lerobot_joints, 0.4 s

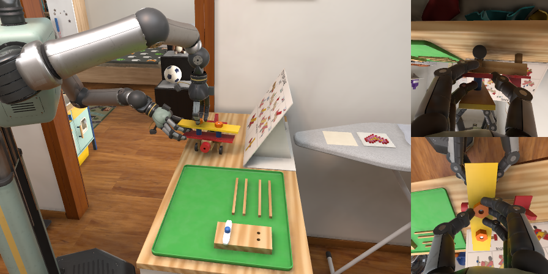R joints 107 2 -117 70 -72 26 98, 597 -12 147, -2 -1 -100, 51 86 -2, 23, tips 0 -18 145, 23 12 144, 0 23 147, -23 12 144. L joints 11 32 -38 121 -18 -45 -47, 551 25 78, 71 -49 -51, 57 82 0, 48, tips 0 30 145, 23 -10 143, 0 -35 147, -23 -9 143. Torso joints 779. Base. Camera 290 -1081 659, 26 84 -47, 95 -30 -1
{"right_j1.pos": 107.1, "right_j2.pos": 2.0, "right_j3.pos": -116.7, "right_j4.pos": 70.1, "right_j5.pos": -71.7, "right_j6.pos": 25.6, "right_j7.pos": 98.4, "right_grip.pos": 18, "right_thumb_x.pos": 0.0, "right_thumb_y.pos": -17.6, "right_thumb_z.pos": 144.7, "right_index_x.pos": 23.0, "right_index_y.pos": 11.6, "right_index_z.pos": 144.3, "right_middle_x.pos": 0.0, "right_middle_y.pos": 23.0, "right_middle_z.pos": 147.3, "right_ring_x.pos": -23.0, "right_ring_y.pos": 11.5, "right_ring_z.pos": 144.3, "left_j1.pos": 10.7, "left_j2.pos": 32.3, "left_j3.pos": -38.2, "left_j4.pos": 120.5, "left_j5.pos": -17.8, "left_j6.pos": -45.1, "left_j7.pos": -47.3, "left_grip.pos": 38, "left_thumb_x.pos": 0.0, "left_thumb_y.pos": 30.0, "left_thumb_z.pos": 144.9, "left_index_x.pos": 23.0, "left_index_y.pos": -9.9, "left_index_z.pos": 143.4, "left_middle_x.pos": 0.0, "left_middle_y.pos": -35.4, "left_middle_z.pos": 147.1, "left_ring_x.pos": -23.0, "left_ring_y.pos": -9.4, "left_ring_z.pos": 143.0, "t1.pos": 779.0, "forward.pos": 0.0, "left.pos": 0.0, "turn_left.pos": 0.0}

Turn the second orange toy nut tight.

{"right_j1.pos": 106.1, "right_j2.pos": 2.1, "right_j3.pos": -115.0, "right_j4.pos": 69.6, "right_j5.pos": -73.0, "right_j6.pos": 24.5, "right_j7.pos": 146.5, "right_grip.pos": 7, "right_thumb_x.pos": 0.0, "right_thumb_y.pos": -16.6, "right_thumb_z.pos": 144.3, "right_index_x.pos": 23.0, "right_index_y.pos": 10.6, "right_index_z.pos": 144.3, "right_middle_x.pos": 0.0, "right_middle_y.pos": 21.9, "right_middle_z.pos": 146.7, "right_ring_x.pos": -23.0, "right_ring_y.pos": 11.7, "right_ring_z.pos": 144.3, "left_j1.pos": 10.6, "left_j2.pos": 32.2, "left_j3.pos": -38.4, "left_j4.pos": 120.4, "left_j5.pos": -17.3, "left_j6.pos": -45.0, "left_j7.pos": -47.7, "left_grip.pos": 26, "left_thumb_x.pos": 0.0, "left_thumb_y.pos": 10.6, "left_thumb_z.pos": 139.2, "left_index_x.pos": 23.0, "left_index_y.pos": -10.6, "left_index_z.pos": 143.5, "left_middle_x.pos": 0.0, "left_middle_y.pos": -6.2, "left_middle_z.pos": 138.7, "left_ring_x.pos": -23.0, "left_ring_y.pos": -9.2, "left_ring_z.pos": 142.9, "t1.pos": 780.9, "forward.pos": 0.0, "left.pos": 0.1, "turn_left.pos": 0.0}
